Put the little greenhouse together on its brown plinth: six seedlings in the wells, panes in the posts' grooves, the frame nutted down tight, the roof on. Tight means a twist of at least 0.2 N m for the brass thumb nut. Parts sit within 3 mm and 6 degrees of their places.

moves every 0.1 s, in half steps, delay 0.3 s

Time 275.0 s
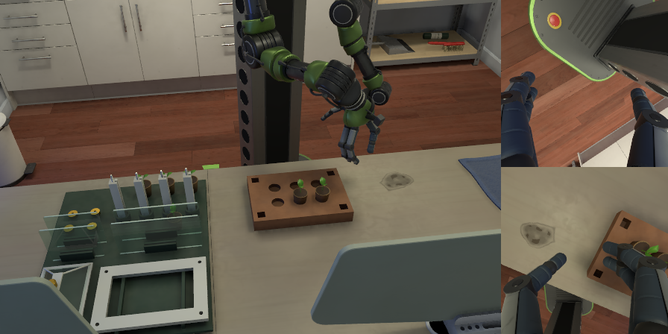C539 R575686495514597480420500441050t500466645i512533647m488533646e510645570 L591770650469594513414466538126t500575645i512426647m488426647e586648653

B508542501
B506532500
B504521500
B502511500
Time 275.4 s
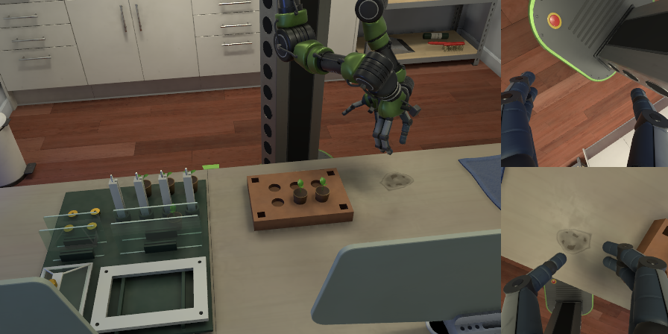C539 R596686503514597480420499441050t500466645i512533647m488533646e532645578 L613770658468594513414466537126t500575645i512426647m488426647e607648661

hold
hold
hold
hold
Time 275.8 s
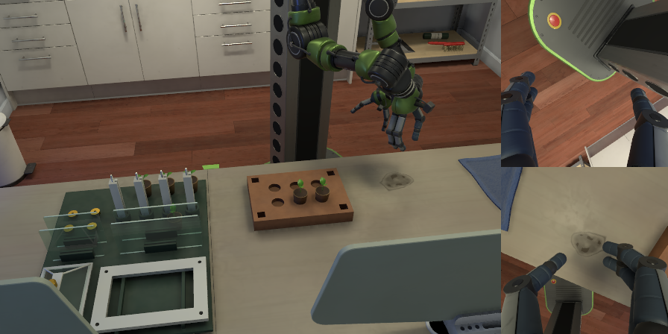C539 R602686505514597480420499441050t500466645i512533647m488533646e537645581 L618770660469594513414466537126t500575645i512426647m488426647e612648663

hold
R490482502500502500500
R473468500500504500500
R442466498500512500500
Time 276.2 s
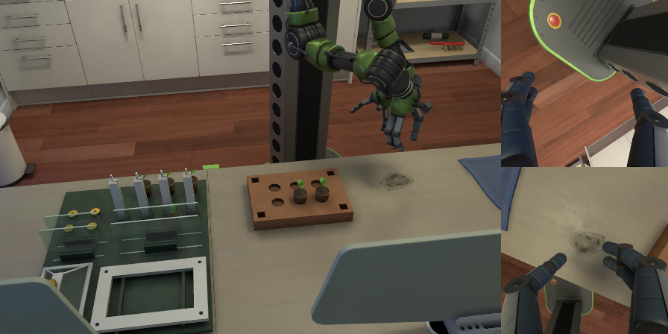C539 R601687505514597480420500441050t500466645i512533647m488533646e537645580 L618770660469594513414466537126t500575645i512426647m488426647e612648663

R415476496500522500500
R390492496500530500500
R377502495500536500500
R369508495500538500500
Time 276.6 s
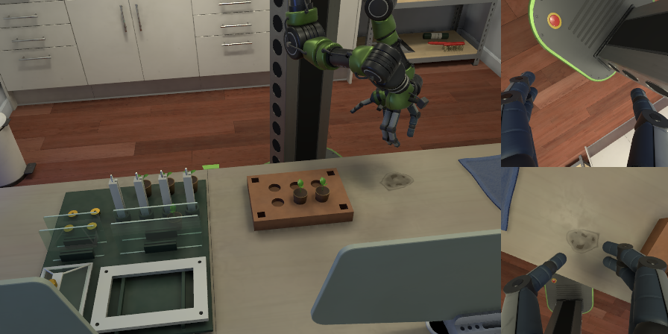C539 R593682505513597479416500446050t500466645i512533647m488533646e534646583 L618770660469594513414466537126t500575645i512426647m488426647e612648663

R369510493498540500500
R367510493498542500500
R367512493499544502500
R369512493500546502500
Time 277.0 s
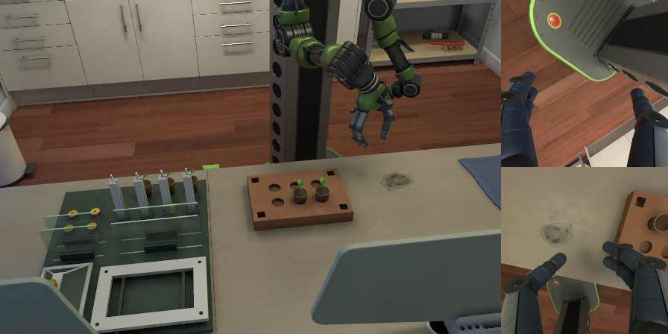C539 R572683503509597477406500465050t500466645i512533647m488533646e528647591 L618770660469594513414466537126t500575645i512426647m488426647e612648663

R369510493500546502500
R371510494500546502500
R371510494499546502500
R373510494499546502500
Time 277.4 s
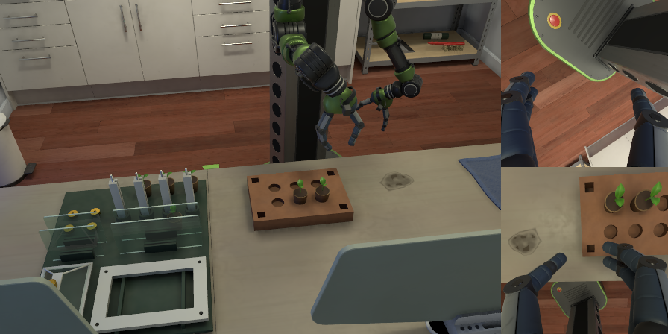C539 R549685502503597475400500491050t500466645i512533647m488533646e525648598 L618770660469594513414466537126t500575645i512426647m488426647e613648663

R375510493499546502500
R377510493498546500500
R377510495500546500500
R377510493500548502500
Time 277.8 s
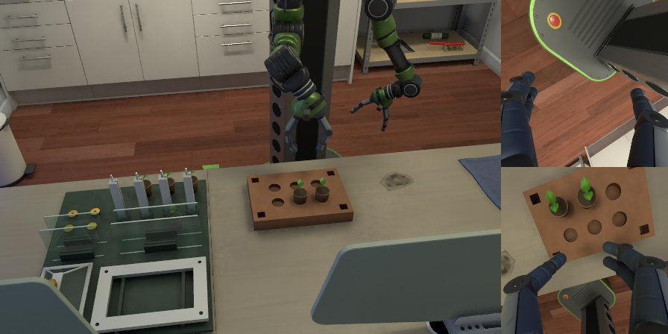C539 R527687500496597475402500518050t500466645i512533647m488533646e525648601 L618770660469594513414466537126t500575645i512426647m488426647e613648663

R377510493500546502500
R377510493499546502500
R377508493499546502500
R377510493499546502500
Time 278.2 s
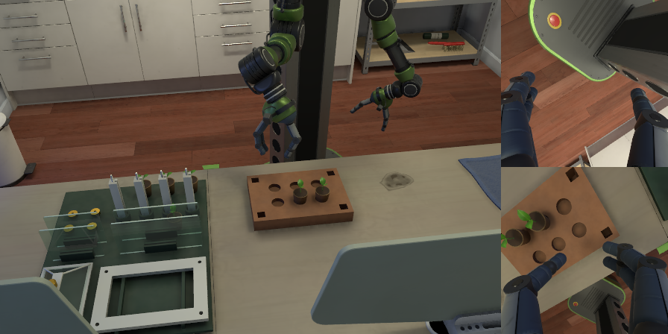C539 R506689499490597478410500544050t500466645i512533647m488533646e524648599 L618770660469594513414466537126t500575645i512426647m488426647e613648663

R374508491499546502500
R372510492500546502500
R372510492500546502500
R371510494500546502500
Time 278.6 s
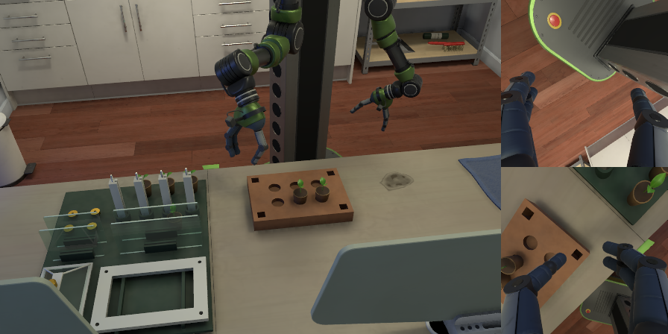C539 R484691497484597481425500567050t500466645i512533647m488533646e521648595 L618770660469594513414466537126t500575645i512426647m488426647e613648663

R369510493499546502500
R369508493499546502500
R369508493499544502500
R369508493500542502500
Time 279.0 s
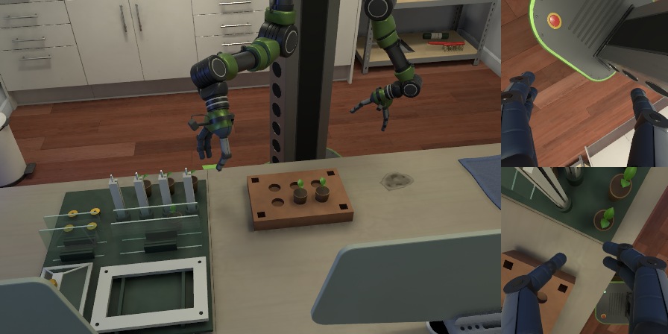C539 R462693496479597486446500584050t500466645i512533647m488533646e515646588 L618770660469594513414466537126t500575645i512426647m488426647e613648663

R369510493500540502500
R376508491498536500500
R385508493499532502500
R404504494499526502500
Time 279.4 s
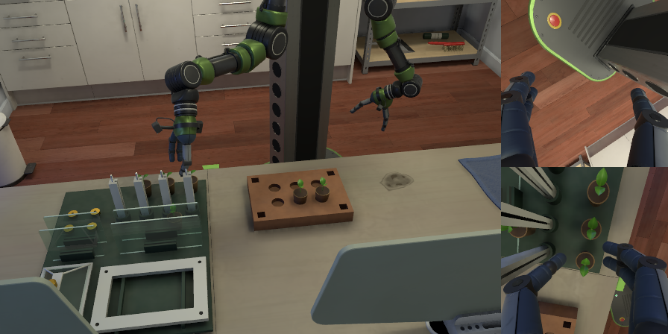C539 R439695494476597492469500595050t500466645i512533647m488533646e505643580 L618770660469594513414466537126t500575645i512426647m488426647e613648663

R425502497500520502500
R455500501500514500500
hold
hold
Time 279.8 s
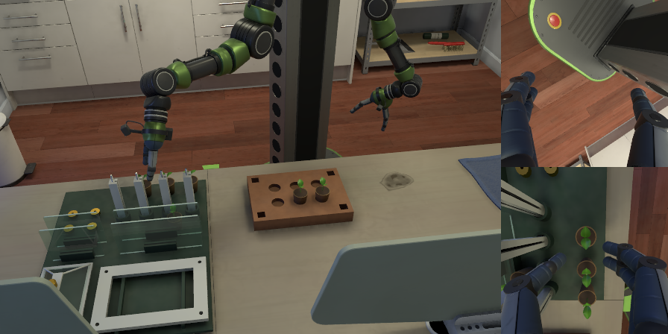C539 R421696493475597496486500599050t500466645i512533647m488533646e495638573 L618770660469594514414466537126t500575645i512426647m488426647e613648663

R500498502
hold
hold
R500512500
R500528500
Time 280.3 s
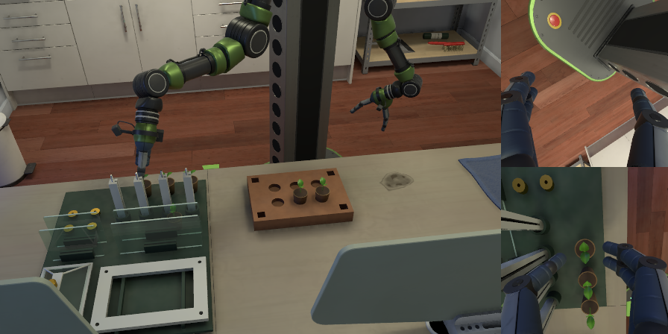C539 R419696493475597497489500599050t500466645i512533647m488533646e493637572 L618770660469594514414466537126t500575645i512426647m488426647e613648663

R498542500
R499550502500498502500
R499552502
R500550502
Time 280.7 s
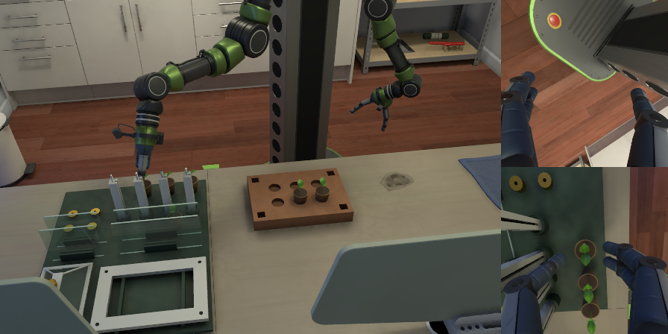C539 R418700493475597497489500599050t500466645i512533647m488533646e493637571 L618770660469594514414466537126t500575645i512426647m488426647e613648663

R502542501498500500500
R502532501
R500518502
hold
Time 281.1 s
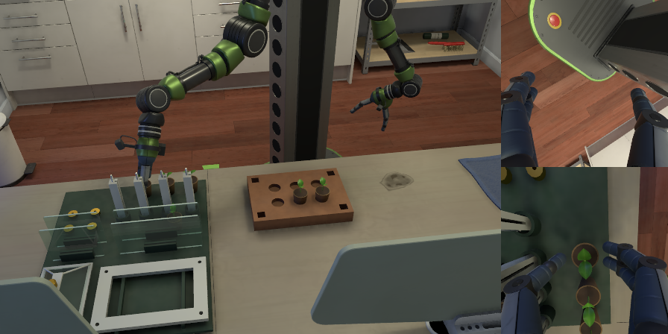C539 R418709493474597497488500599050t500466645i512533647m488533646e491636570 L618770660469594514414466537126t500575645i512426647m488426647e613648663

R500500502
hold
hold
Rt500508500i500492500m500492500
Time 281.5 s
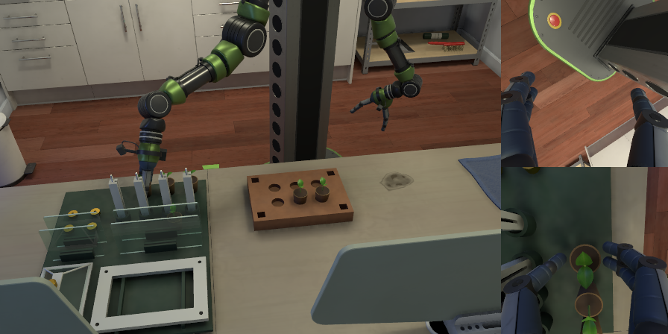C539 R418712493474597497488500599050t500466645i512533647m488533646e491636570 L618770660469594514414466537126t500575645i512426647m488426647e613648663

Rt500511500i500488500m500488500
Rt500512500i500488500m500488500
Rt500501500i500499500m500499500
Rt500504499i500497499m500498499
Rt500507497i500495498m500495498
Rt500508497i500493498
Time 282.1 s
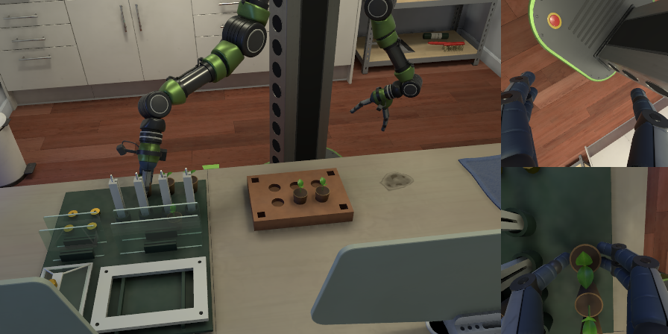C539 R418712493474597497488500599032t500475645i512524647m488524647e491636570 L618770660469594514414466537126t500575645i512426647m488426647e613648663

Rt500508498m500494499
Rt500506499
Rm500493499
hold
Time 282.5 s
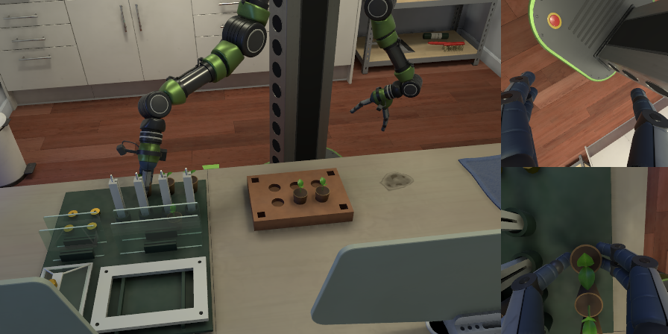C539 R418712493474597497488500599030t500477644i512524646m488524646e491636570 L618770660469594514414466537126t500575645i512426647m488426647e613648663

Rt500507498
R500494502
R500476502
R500454502
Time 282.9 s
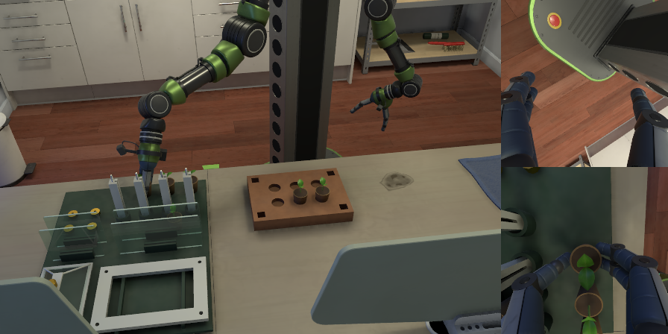C539 R418712493474597497488500599030t500476645i512523646m488523646e491636570 L618770660469594514414466537126t500575645i512426647m488426647e613648663

R500424502
R507404502
R528392504500492500500
R552394502500482500500
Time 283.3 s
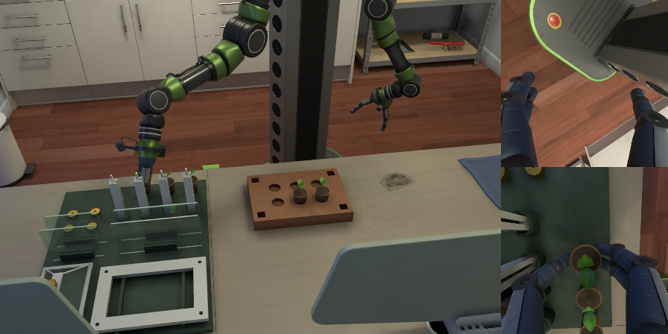C539 R418706493474597496488500599030t500476645i512523646m488523646e492637571 L618770660469594514414466537126t500575645i512426647m488426647e613648663

R585414504502470500500
R610438502502462500500
R624466503502456500500
R628486502500454500500
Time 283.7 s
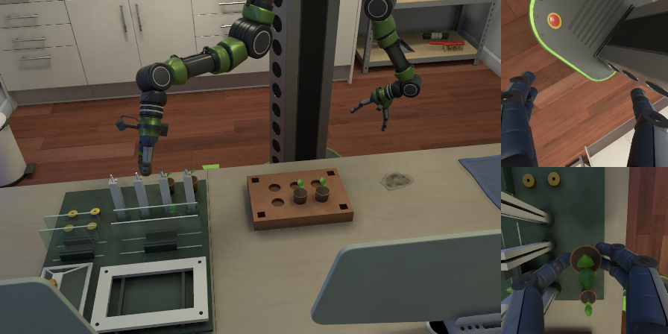C539 R425688493474596494480501598030t500476645i512523646m488523646e497640574 L618770660469594514414466537126t500575645i512426647m488426647e613648663

R628500502500454498500
R626508503500454498500
R622510502500452498500
R618510502500452500500
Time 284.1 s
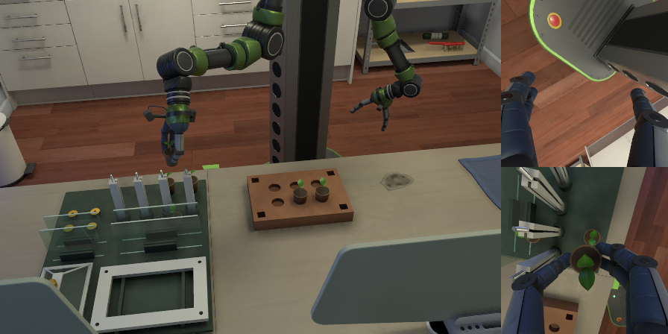C539 R447684493476596488455500589030t500476645i512523646m488523646e507644581 L618770660469594514414466537126t500575645i512426647m488426647e613648663

R616510503500452500500
R616510503501454498500
R614510503501454498500
R614510503500454498500
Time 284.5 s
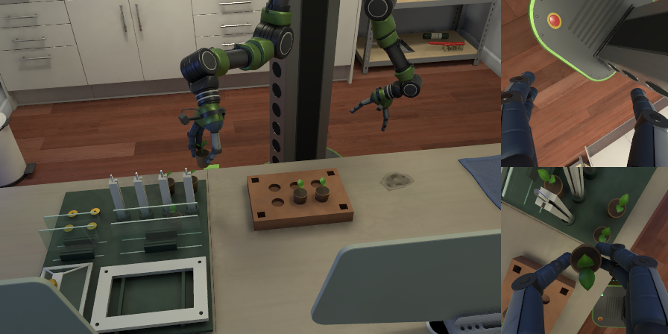C539 R467686493480596482432500573030t500476645i512523646m488523646e514646586 L618770660469594514414466537126t500575645i512426647m488426647e613648663

R613508501500454498500
R614510503500454498500
R615508501500454500500
R618510502500452500500
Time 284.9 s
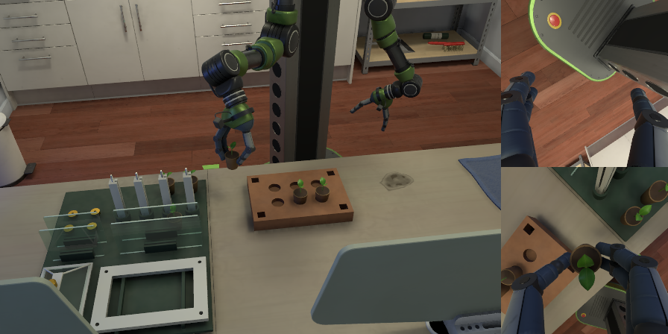C539 R487688493486596478415500552030t500476645i512523646m488523646e519647590 L618770660469594514414466537126t500575645i512426647m488426647e613648663

R620510502500452498500
R622510502500454498500
R626512503501454498500
R628512502501456498500
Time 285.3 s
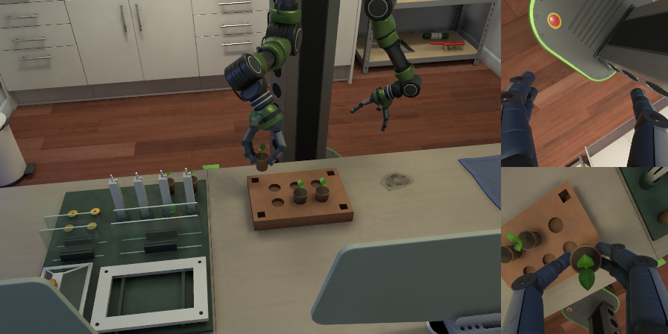C539 R507690493492596475404499527030t500476645i512523646m488523646e522648593 L618770660469594514414466537126t500575645i512426647m488426647e613648663

R622520502500458498500
R610528502500464498500
R581538503500474498500
R550544502
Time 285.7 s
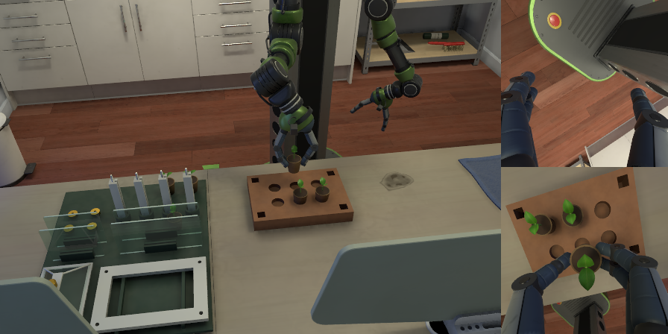C539 R529692492499597474400499501030t500476645i512523646m488523646e524648592 L618770660469594514414466537126t500575645i512426647m488426647e613648663

R523534503
hold
hold
hold
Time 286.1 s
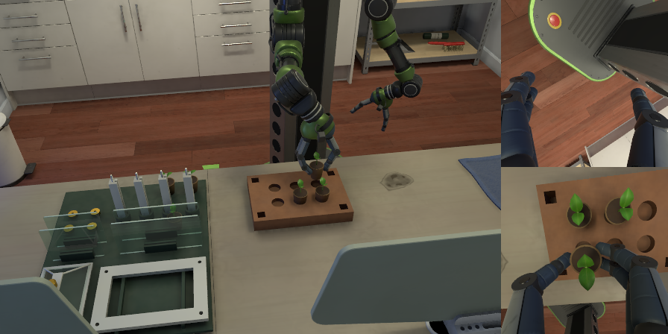C539 R540700493503597474401500490030t500476645i512523646m488523646e525647591 L618770660469594514414466537126t500575645i512426647m488426647e613648663

hold
hold
hold
R498498500
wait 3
R500506502
R500516502500500502500
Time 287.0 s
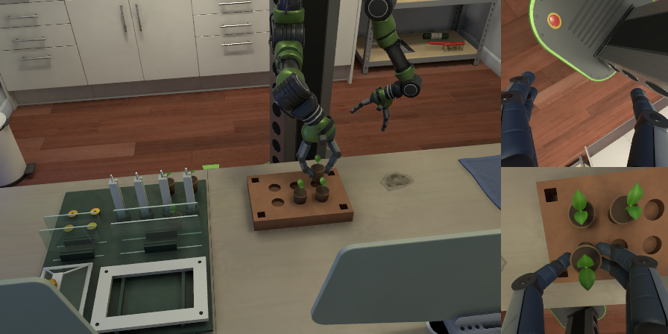C539 R540700492503597474401500490030t500476645i512523646m488523646e525647591 L618770660469594514414466537126t500575645i512426647m488426647e613648663

R500526502
R500530500
R500528500
R499524502
R499514502
